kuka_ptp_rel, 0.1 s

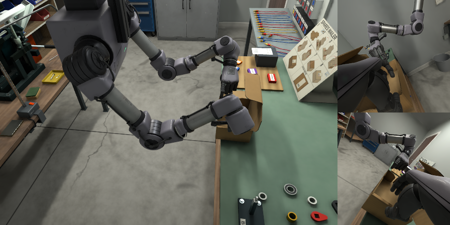R joints 26 0 100 55 -107 -56, 519 -105 945, 2 26 -97, 12 96 26, 40, tips 15 19 124, 23 74 125, 5 74 125, -11 40 67, -27 38 59. L joints 29 -1 92 58 -114 -59, 504 98 932, -12 -26 -96, 0 97 -26, 24, tips 15 -19 108, 23 -73 110, 5 -44 74, -11 -40 66, -27 -38 60. Torso joints 464. Base. Camera 367 -829 1660, -10 73 -67, 99 9 -5

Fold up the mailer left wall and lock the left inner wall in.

R: PTP_REL {A1 0.35, A2 0.11, A3 -0.39, A4 0.05, A5 0.08, A6 -0.11}
R: GRIP(40.2)
L: PTP_REL {A1 -0.12, A2 0.22, A3 0.47, A4 0.37, A5 -0.05, A6 0.29}
L: GRIP(24.5)
